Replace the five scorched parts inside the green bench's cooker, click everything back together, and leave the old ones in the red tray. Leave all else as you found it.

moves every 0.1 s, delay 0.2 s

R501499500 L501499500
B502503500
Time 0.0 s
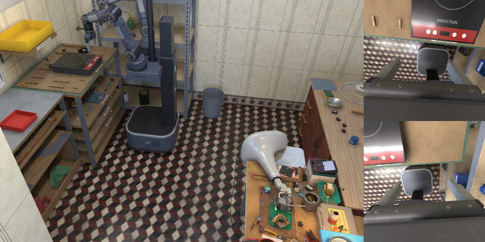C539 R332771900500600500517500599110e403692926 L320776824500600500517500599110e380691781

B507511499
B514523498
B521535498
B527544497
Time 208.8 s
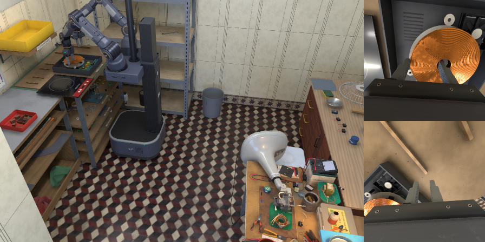C539 R269809906500600500571500571024e332704906 L263818843500600500519500598066e308707803

hold
hold
L501501499
L501505498
L501506497
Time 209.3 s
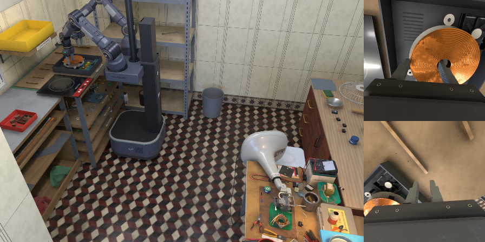C539 R269809905500600500571500571024e332704906 L263818843500600500519500598066e308708804

L501505498
hold
L501500500
hold
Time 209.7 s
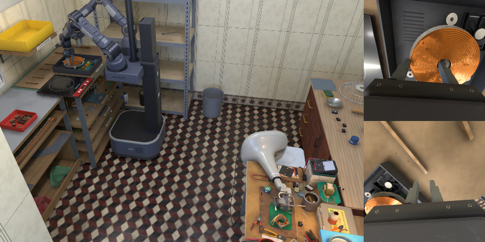C539 R269809905500600500571500571024e332704906 L263820843500600500519500598066e307709804

hold
L501501500499500500510
hold
hold
hold
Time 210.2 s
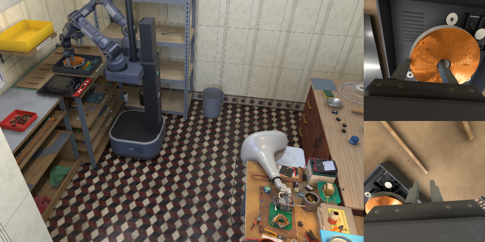C539 R269809905500600500571500571024e332704906 L263820843500600500519500598066e307709804

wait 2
L502498503
L503494508
L504492518500500500500
L506495528
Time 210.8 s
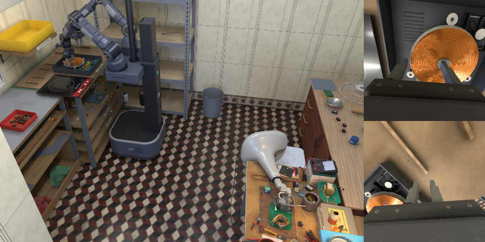C539 R269809905500600500571500571024e332704906 L264820844500600500519500598076e308709805

L507503529
L505511519
L502515506
L501515499
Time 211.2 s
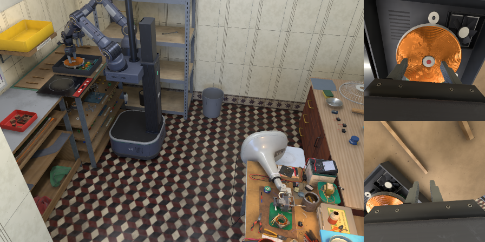C539 R269809905500600500571500571024e332704906 L266819854500600500519500598076e308712811

R500500499 L501516499
hold
L501511498
L501500498
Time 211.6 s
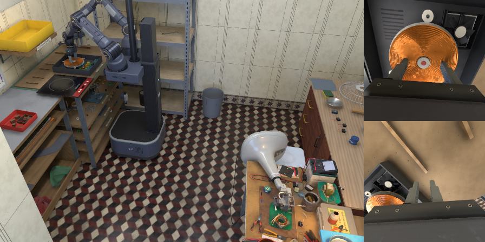C539 R269809905500600500571500571024e332705906 L266821855500600500519500598076e308712812

L501490498
L501482499
L501480499
hold
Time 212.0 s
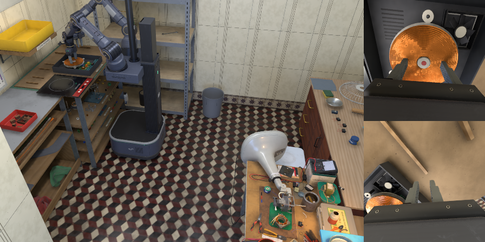C539 R269810905501600500571500571024e332705906 L266819855500600500519500598076e309710811

hold
hold
L501499499
R502496490499498500535 L501499490501500500484
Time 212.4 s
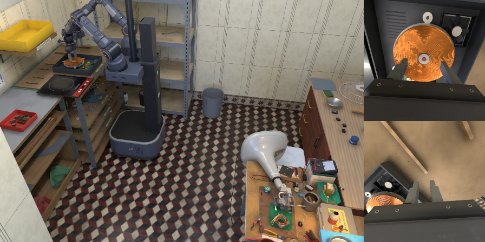C539 R269809905500600500571500571024e332704906 L266815855500600500519500598076e310709810

R503490473498495501500 L501500474502500500500
R504487457498493501500 L501501458502500499500
R505488448497492501500 L501501451503500499500
R506492443496491501500 L501503447503500499500
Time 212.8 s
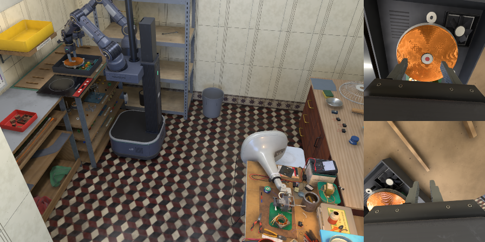C539 R270807896500600498567502575024e333702904 L266815846500600502519498598076e309706803

R506496444496491501500 L501504448503500500500
R506498443496490501500 L501504448503500500500
R506499442496490502500 L501504447503500500500
R505499444497491502500e492502484 L501504448503500499500
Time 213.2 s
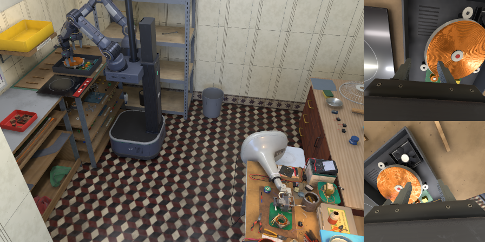C539 R271805873499600492556507582059e333700897 L266817824501600507519493598060e309702788

R506500443496491502500e491504483 L501505447503500499500
R505499443496491502500e491505481 L501505448503500499500
R506499444496491502500 L501505449503500499500
R506499443496490502500 L501504448503500500500
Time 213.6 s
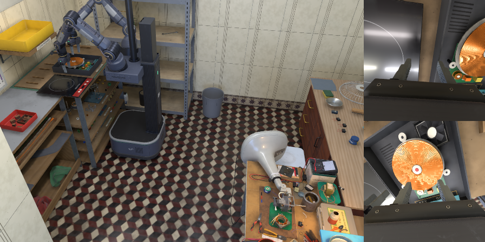C539 R273805850498599487545513589059e330700889 L265819803502599511519489598060e309701772

R506500444496490502500 L501504449503500500500
R506499445496491503500 L502504449503500499500
R506499445497491503500 L501504449503500499500
R506505446497491503500 L501504449503500500500
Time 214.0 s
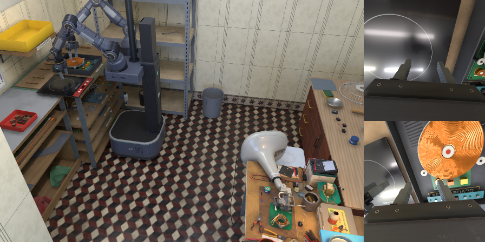C539 R275804827497598482532518593059e327702879 L265821782503599516519484597060e311702757

R505514448496491503500 L501504449503500500500
R504527459497493502500 L501505448503500499500
R503539474498496501500 L501505449503500499500
R502542488499498501500 L501504453503500500500
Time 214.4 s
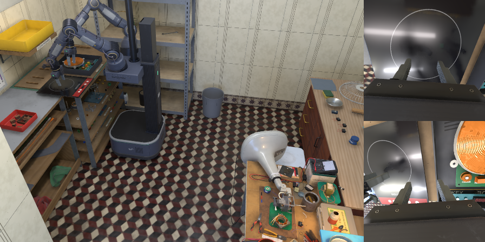C539 R276808808496597478520523595059e322708867 L265823763504598520519480596060e314706744

R501534496 L501503457502500500500
R501521500 L501502470
L501501486
L501500498500500500500
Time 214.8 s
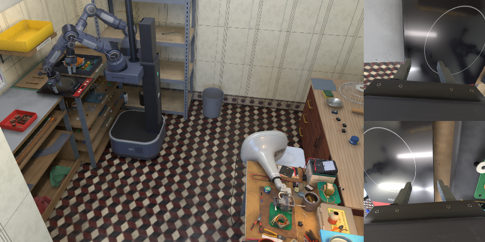C539 R277824802496597477518524596059e318716862 L265825744505597524518476595060e316710735

hold
hold
hold
R501499501
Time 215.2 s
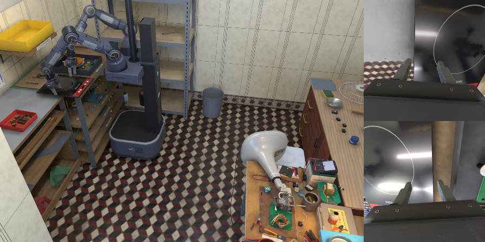C539 R277825802495597477518524595059e318717862 L265825742505597524518476595060e316711735

R501499502
hold
R501499502
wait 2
R500506499 L501505500
R499513497 L501512500
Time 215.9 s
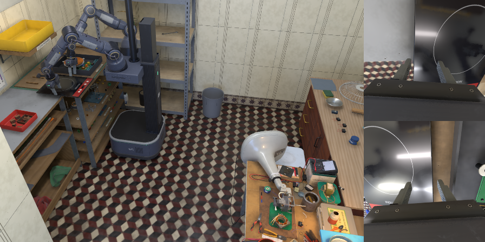C539 R277825803495597477518524595059e318716862 L265825742505597524518476595060e316711735

R499517497 L501515500
R500514497 L501512502
R500508496 L502507506
R500502493 L503502509
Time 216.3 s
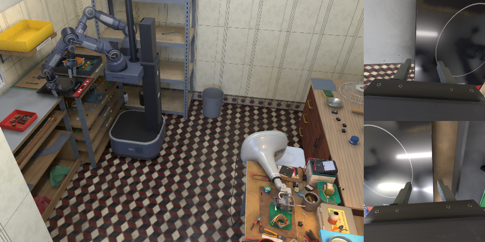C539 R276830802496597477518524595059e316721860 L265830742505597524518476595060e313714734

R500499491 L502499511
R500499491 L502498510
R500499492 L502498509
hold
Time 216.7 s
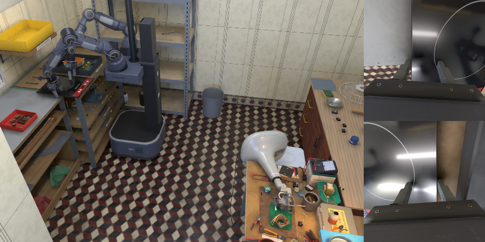C539 R276831800496597478518523596060e316722858 L266831744505597523518477595061e313713735

R500499492497500501500
L502498509
hold
R500497493 L502496509
R500487493 L502486509
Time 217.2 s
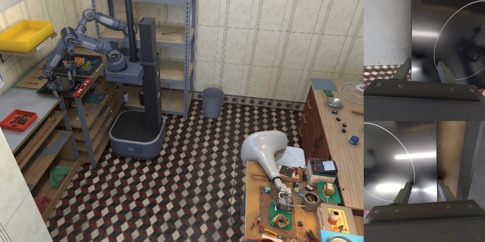C539 R276832799496598479519522596061e316722857 L266831744504598522518478596061e313713736

R500474493e503490508 L502474509
R500463494 L502464510
R500460497 L502462514
R499466509 L500469525
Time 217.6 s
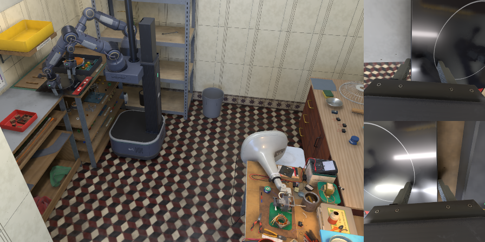C539 R275824800496597478518523596061e317718860 L266824745504598522518478596061e316708737

R498474523 L499476539
R497484536 L498485553
R496490543 L498491559
R495493546 L498495563e491498517
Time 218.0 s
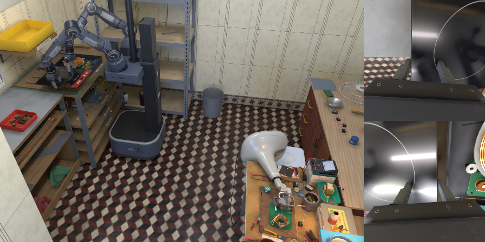C539 R275815813496597478518523596061e320711869 L264814758504598522518478596062e319702742

R495494545 L498496561
R496494544 L498496561
R496494542 L498495558
R497494532 L499496548
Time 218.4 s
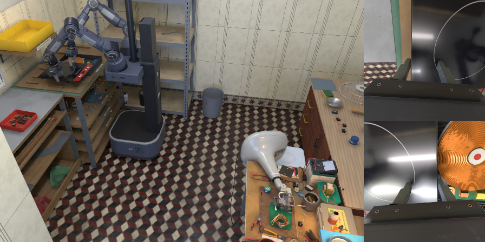C539 R273814834496597478518522596061e322708884 L263814779504598522518478596062e315701750

R498495520 L501497536
R499495506 L502497522
R499495497
L502497509
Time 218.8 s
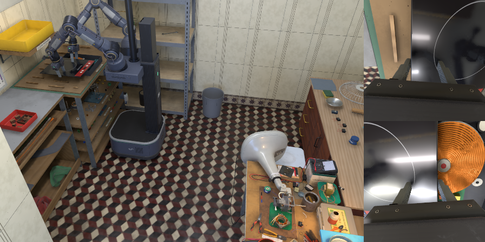C539 R272814843496597478519522596061e324707892 L262813788504598522518478596061e313701755

L502497509502500500500
hold
hold
R502496507 L505497523
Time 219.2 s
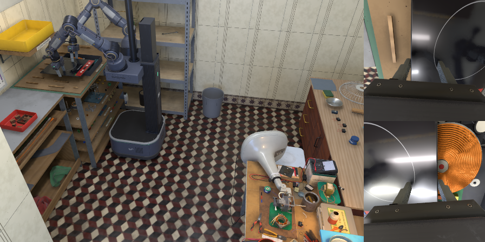C539 R272814844496597478519522596061e324707892 L262813789504598522518478596062e312701756

R505496522 L508497539
R507496539497499502500 L510497555502500501500
R508497546e516498538 L511496562
R509497549497500502500e518499539 L512496565502500502500
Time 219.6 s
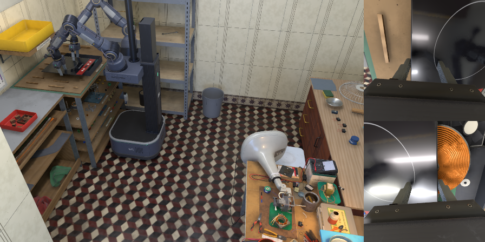C539 R274814854496597478518523596061e327706899 L264813799504598522518478596062e311700761

R509498548498500502500e519500535 L512497564
R507500538 L510500554
R505503525498499502500 L508503541502501501500
R503506510 L505506526
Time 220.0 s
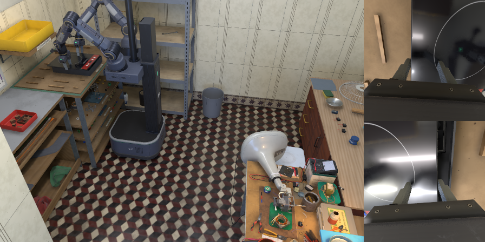C539 R277815875494597477518523596061e335706912 L268814820502598521518479596061e310700774

R502507499 L504507515
R503505495 L506505511502500500500
R506501495 L509501511
R505499495498500500500 L508500512503500499500
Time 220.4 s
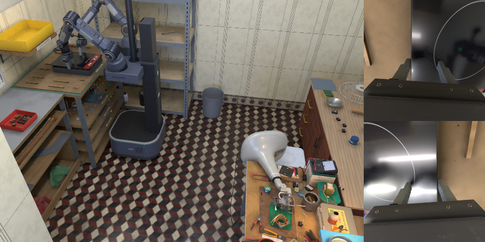C539 R279818880493597477517524596061e335707915 L269817825501598521518479596061e308702778

R502500495499500500500 L506502511
R500501493500500499500 L502503509504500498500
R500500492 L502503508504501498500
R500499492499499499500
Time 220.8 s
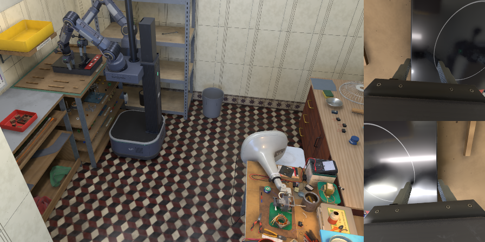C539 R280820881494597478518523596060e335707915 L270819826503598522518478596062e307703778

hold
hold
R501498498 L501498503
R503498503497500500500 L499497498
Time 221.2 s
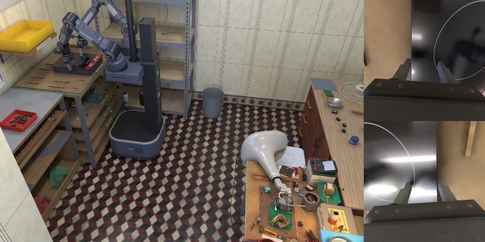C539 R280820881496598479518522596060e334708914 L270820826504597522518477596061e306704778

R503501506 L499499494502501499500
R503506508 L499503492
R502510504499501500500 L500509494
R502513503 L500511498500500500500
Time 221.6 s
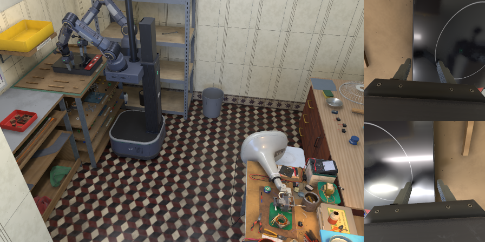C539 R280820882495597476518525595060e335708917 L269820824505597524519475595060e306704775

R502513504 L500511498
R502511504502500499500 L500509498
R502503504 L500500498
R502492504 L500490498
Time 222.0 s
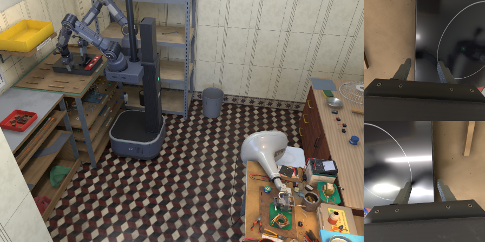C539 R280821882494596473518528594060e335710919 L269820824505596526519473595061e305706774

R502484504 L500482498
R502479501 L502478499
R503486500 L502486498
hold
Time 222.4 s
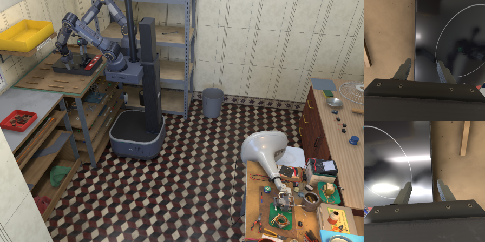C539 R280816884495597475518525595059e338706918 L269815823505597524518475595060e308702774

L500499500
hold
R501499500
hold
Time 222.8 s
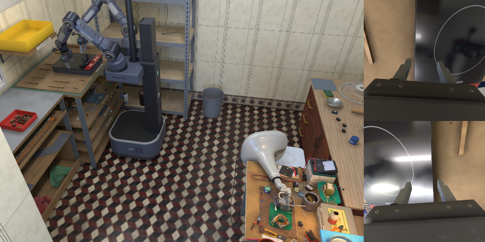C539 R281815884496597476518524595059e339705917 L269814823505597524518476595060e309701774

L501500499
R501499499
hold
L501499499
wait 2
R505490501502500500540 L505490497498500500540
R510480502504500500540 L510480494496500501540
R521469504507500499540 L518469488493500502540
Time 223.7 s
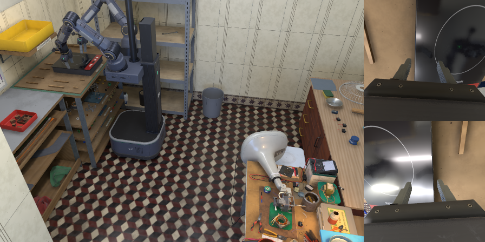C539 R281814884496597477518524595059e339704917 L269813823505597523518476595060e310700773

R530465507510500498540 L525465483490500502540
R533462508512500498540 L528462481488500502538
R533463508512500498537 L528463481488500502500
R526471506510500498500 L522471484490500502500
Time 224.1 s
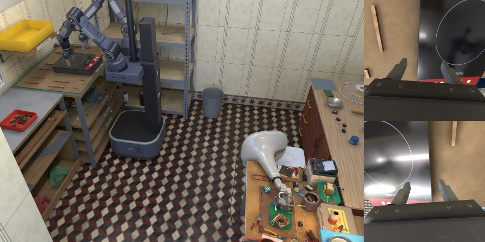C539 R291800886497599489519511598087e351693911 L278800817502599511519489598100e323689773

R519480505507500498500 L516479488493500501500
R509490502 L508490494496500500500
R503496501501500499500
hold
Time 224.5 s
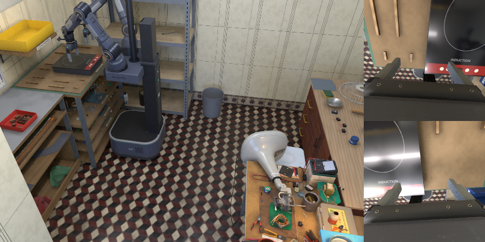C539 R299791888499600499519501598109e360687908 L285790812500600501519500598110e332684772

hold
L501499500
hold
hold
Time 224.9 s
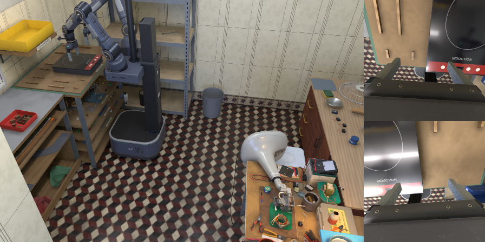C539 R299791888500600500519500598109e360687908 L285791812500600500519500598110e332684772

hold
hold
hold
hold
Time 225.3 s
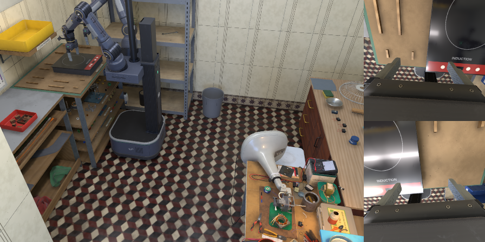C539 R299791888500600499519500598109e360687908 L285790812500600500519500598110e332684772

hold
hold
hold
hold
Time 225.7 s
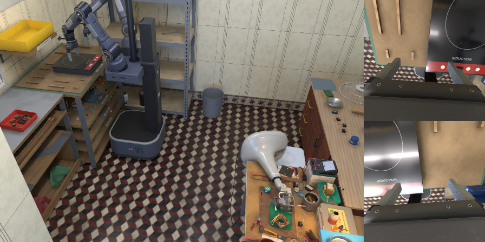C539 R299791888500600499519500598109e360687908 L285790812500600500519500598110e332684772

done
